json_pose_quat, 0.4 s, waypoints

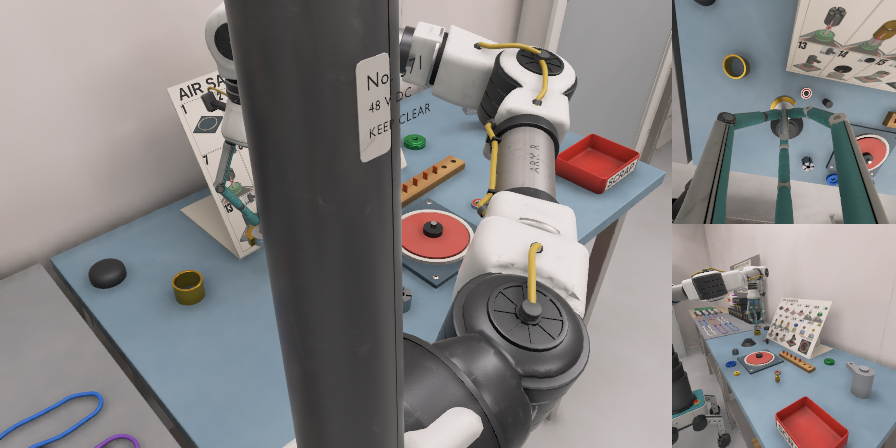R 534 -289 126, 1 0 -100, -30 -95 0, 7, tips 0 -10 199, 9 5 199, -8 5 199. Base. Camera -113 110 705, 60 -51 -62, -65 -76 -1
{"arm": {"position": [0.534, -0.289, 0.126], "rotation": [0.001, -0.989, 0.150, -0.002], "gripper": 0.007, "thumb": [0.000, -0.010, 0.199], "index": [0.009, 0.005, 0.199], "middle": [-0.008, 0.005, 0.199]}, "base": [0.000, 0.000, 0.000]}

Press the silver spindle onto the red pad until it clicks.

{"arm": {"position": [0.491, -0.386, 0.137], "rotation": [-0.001, -0.868, 0.497, 0.000], "gripper": 0.000, "thumb": [0.000, -0.001, 0.196], "index": [-0.003, -0.002, 0.193], "middle": [0.005, -0.003, 0.194]}}
